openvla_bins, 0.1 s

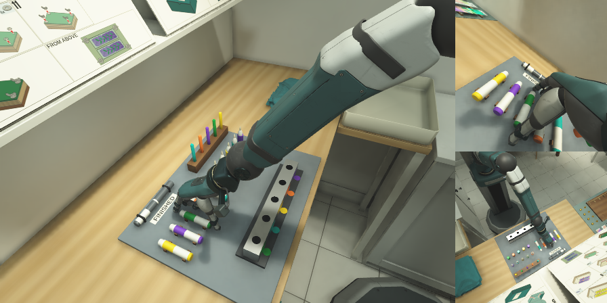R -79 162 647, -3 81 58, -90 -28 35, 72, tips 15 -12 123, 16 105 124, 6 44 74. Camera 1383, -4 -73 -68

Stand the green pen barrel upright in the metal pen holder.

128 128 128 128 128 128 190 128 128 128 128 128 128 128 128 128
